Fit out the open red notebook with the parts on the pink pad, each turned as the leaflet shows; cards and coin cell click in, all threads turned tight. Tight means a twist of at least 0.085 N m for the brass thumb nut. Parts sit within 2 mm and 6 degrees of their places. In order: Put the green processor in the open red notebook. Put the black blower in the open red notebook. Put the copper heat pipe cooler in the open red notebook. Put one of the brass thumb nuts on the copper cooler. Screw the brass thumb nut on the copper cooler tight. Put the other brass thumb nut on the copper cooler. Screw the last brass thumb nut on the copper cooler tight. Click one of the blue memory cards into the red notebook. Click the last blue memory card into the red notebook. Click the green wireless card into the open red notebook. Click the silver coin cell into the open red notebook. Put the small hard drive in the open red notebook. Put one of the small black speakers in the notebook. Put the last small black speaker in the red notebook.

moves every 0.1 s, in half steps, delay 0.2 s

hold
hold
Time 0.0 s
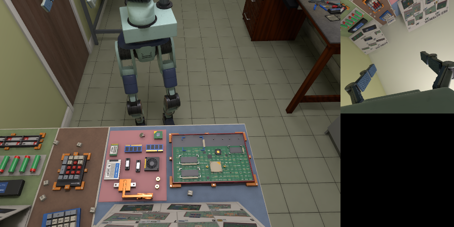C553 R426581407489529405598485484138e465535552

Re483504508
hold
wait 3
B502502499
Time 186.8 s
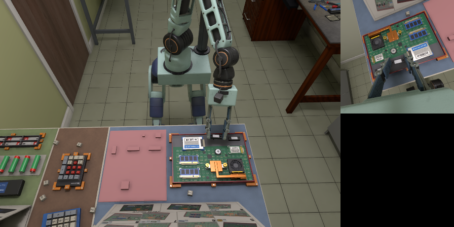C553 R544682364497587451400498502045e516567462

R504510502
R500506500
hold
hold
hold
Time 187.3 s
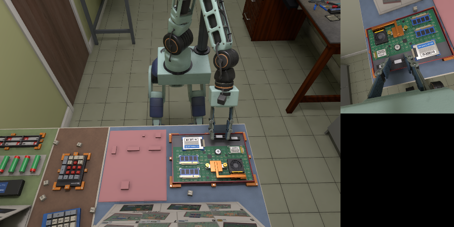C553 R545684365500587451400499499045e517567462

R500502498
hold
R500500500
hold
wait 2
R500502500
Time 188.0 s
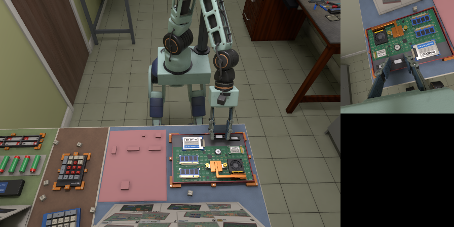C553 R545684365500587451400499499045e517567461

R500504500
R498506502500498500500
R498506502
R498506502
R500508500
R500506500
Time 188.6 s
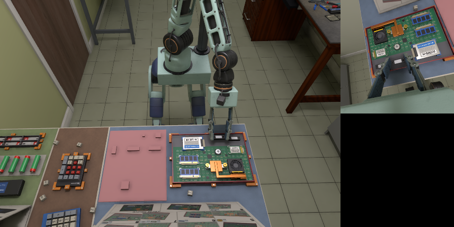C553 R545686365500587451400499498045e518567461

R500506500
R500506500
R500506500
R500506500
R500506500
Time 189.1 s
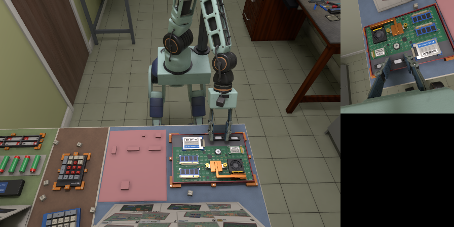C553 R545687365500587451400499498045e519568460

R500506500
R500506500
R500508500
R500500500500500500500
hold
hold
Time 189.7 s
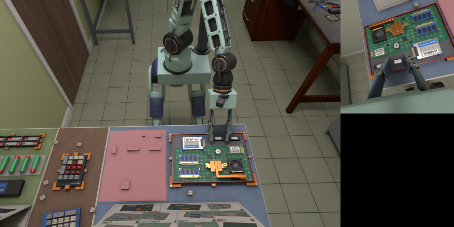C553 R545688365501587451400500498045e519568460

hold
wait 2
R500500500500500502510
R500500500500500502506
hold
hold
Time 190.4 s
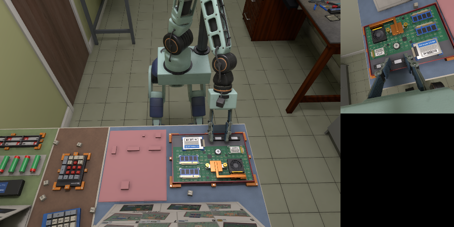C553 R545688365500587451400499498051e519568460

hold
R500498500
R500492500
R498482500500500500503
R498470498500500500507
R498456492
R495442488500500500509
